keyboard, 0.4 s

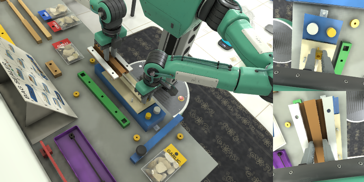R -19 653 643, 0 100 0, 78 0 62, 21. L 138 749 516, 1 100 0, -77 1 -63, 15. Base. Camera 854, 11 80 59, 99 -13 0

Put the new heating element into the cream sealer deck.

R> x21 L> f13 x15
